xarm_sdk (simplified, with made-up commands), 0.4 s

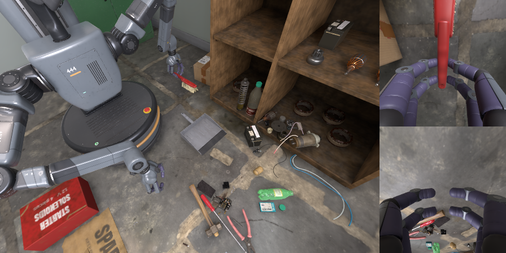R 525 -34 109, 11 13 -99, -75 67 0, 26, tips 22 -23 156, 22 23 156, -22 23 156, -22 -23 156. L -73 597 150, 7 0 -100, -5 -100 0, 15, tips 22 16 175, 22 -18 175, -22 -18 175, -22 16 175. Camera 932 -77 1019, -49 36 -80, 67 73 -9
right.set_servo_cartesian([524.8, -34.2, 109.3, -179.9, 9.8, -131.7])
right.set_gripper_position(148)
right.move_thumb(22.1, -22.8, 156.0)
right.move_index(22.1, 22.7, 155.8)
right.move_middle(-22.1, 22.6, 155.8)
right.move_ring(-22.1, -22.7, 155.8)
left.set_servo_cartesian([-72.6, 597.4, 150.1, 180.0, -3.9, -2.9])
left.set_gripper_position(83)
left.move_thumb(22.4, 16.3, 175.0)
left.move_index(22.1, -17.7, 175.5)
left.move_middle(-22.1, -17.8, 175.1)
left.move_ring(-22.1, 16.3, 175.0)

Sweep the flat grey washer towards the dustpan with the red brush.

right.set_servo_cartesian([524.7, -34.3, 109.5, -179.9, 9.9, -131.8])
right.set_gripper_position(149)
right.move_thumb(22.1, -22.7, 155.9)
right.move_index(22.1, 22.2, 155.7)
right.move_middle(-22.1, 22.9, 155.9)
right.move_ring(-22.1, -22.2, 155.7)
left.set_servo_cartesian([-3.6, 598.6, 143.4, 179.2, -4.3, -5.3])
left.set_gripper_position(1)
left.move_thumb(22.4, -14.7, 158.0)
left.move_index(22.1, 27.2, 147.3)
left.move_middle(-22.1, 27.0, 148.3)
left.move_ring(-22.1, -27.5, 148.3)
